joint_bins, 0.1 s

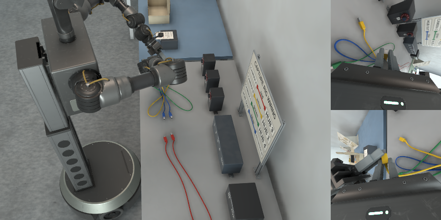R joints 85 -5 -122 100 -17 -56 5, 513 157 920, 64 54 -55, 0 -71 -70, 15. L joints 82 51 -115 114 -11 -14 -34, 541 167 928, 45 -63 -63, 0 -70 71, 13. Torso joints 775. Base. Camera 68 -1086 2139, 22 59 -78, 94 -35 0

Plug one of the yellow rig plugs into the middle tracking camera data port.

128 128 128 128 128 128 128 0 128 128 128 128 128 128 128 64 128 128 128 128
